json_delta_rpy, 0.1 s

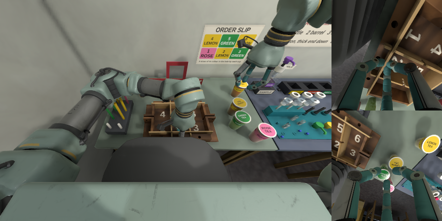R 447 -318 215, 0 0 -100, 3 -100 0, 30, tips 0 -23 146, 20 12 146, -20 12 147. L 315 -68 55, 1 -3 -100, 55 83 -2, 2, tips 0 7 145, 10 -7 146, -7 -2 145. Base. Head 0 54. Camera 98 -3 509, 59 0 -81, 0 -100 0

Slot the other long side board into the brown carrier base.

{"right": {"position": {"x": 11.1, "y": 12.5, "z": 1.4}, "rotation": {"roll": -0.5, "pitch": -0.5, "yaw": 1.2}}, "left": {"grip": 0.06, "thumb": {"thumb_x": 0.0, "thumb_y": 1.1, "thumb_z": 0.1}, "index": {"index_x": 1.5, "index_y": -1.1, "index_z": 0.3}, "middle": {"middle_x": -1.8, "middle_y": -1.0, "middle_z": 0.2}}}
